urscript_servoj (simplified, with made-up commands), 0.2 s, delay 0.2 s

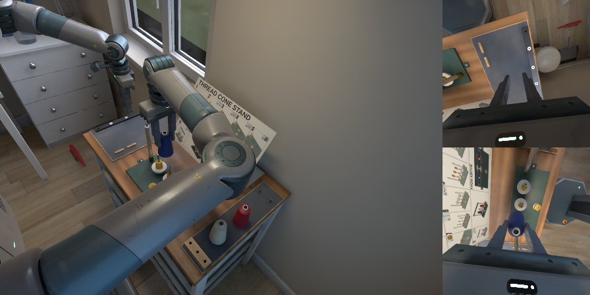R joints 92 3 -85 90 -89 95 -6, 558 102 204, 0 0 -100, -100 -5 0, 45. L joints 108 62 -120 104 -85 75 35, 568 423 127, 0 0 -100, 7 100 0, 35. Torso joints 662. Base. Camera 269 -418 798, 52 46 -72, 75 -64 13
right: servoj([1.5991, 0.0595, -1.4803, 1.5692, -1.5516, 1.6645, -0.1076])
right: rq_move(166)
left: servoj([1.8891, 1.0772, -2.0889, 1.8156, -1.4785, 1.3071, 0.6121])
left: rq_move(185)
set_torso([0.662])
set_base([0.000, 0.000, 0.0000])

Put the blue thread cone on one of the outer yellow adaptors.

right: servoj([1.5806, 0.0054, -1.4934, 1.5650, -1.5688, 1.6444, -0.0594])
right: rq_move(186)
left: servoj([1.7703, 1.1214, -2.1095, 1.6665, -1.5216, 1.2044, 0.5550])
set_base([0.000, 0.000, -0.0002])
